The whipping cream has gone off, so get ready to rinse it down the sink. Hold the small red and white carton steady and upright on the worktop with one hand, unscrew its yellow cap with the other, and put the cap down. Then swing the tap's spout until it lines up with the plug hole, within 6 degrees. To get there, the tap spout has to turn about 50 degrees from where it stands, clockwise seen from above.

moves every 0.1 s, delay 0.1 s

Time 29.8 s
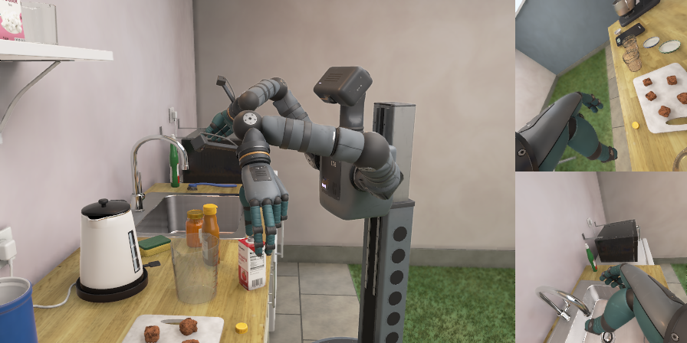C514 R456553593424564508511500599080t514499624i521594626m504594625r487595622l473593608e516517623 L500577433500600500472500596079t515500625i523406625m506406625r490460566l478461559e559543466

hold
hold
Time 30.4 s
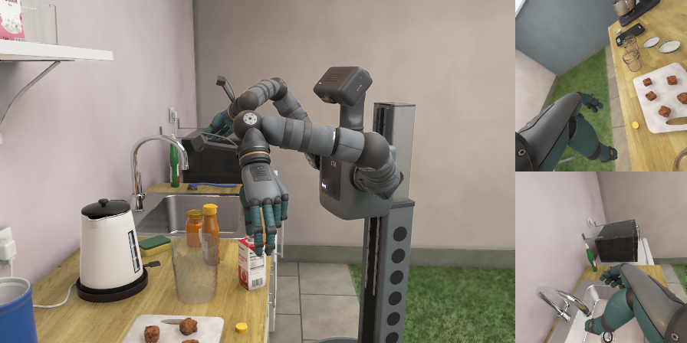C514 R456553593424564509511500599080t514499624i521594626m504594625r487595622l473593608e516518623 L500577433500600500472500596079t515500625i523406625m506406625r490460566l478461559e559543466

done
